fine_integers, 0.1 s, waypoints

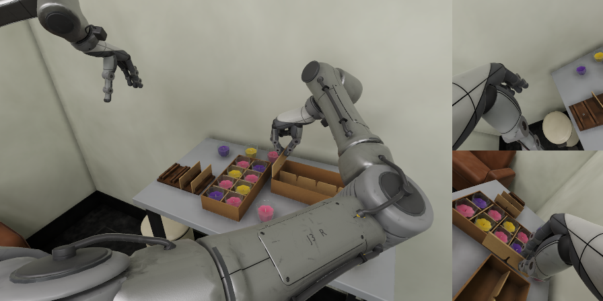R 722 -303 923, 6 8 -100, 12 99 8, 0, tips 17 42 134, 25 57 135, 7 55 135, -11 47 60. L 631 134 1114, 0 0 -100, -100 0 0, 104, tips 9 10 133, 25 -112 135, 6 -113 135, -11 -113 131. Base. Camera 45 -390 1339, 80 31 -52, 33 -94 -6
72188,-30288,92309,1924,30793,1265,0,1713,4202,13416,2478,5683,13502,709,5514,13503,-1091,4711,5996,63080,13374,111447,22206,-22212,-33,10370,877,991,13309,2491,-11246,13485,647,-11256,13531,-1138,-11324,13129,0,0,0

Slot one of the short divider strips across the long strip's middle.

72796,-35868,92279,2609,31179,1284,63,1716,6108,12694,2288,4762,13123,597,4612,13043,-1090,4718,5996,63088,13437,111449,22201,-22223,-26,10370,877,991,13309,2492,-11246,13485,647,-11256,13531,-1140,-11324,13129,0,0,0
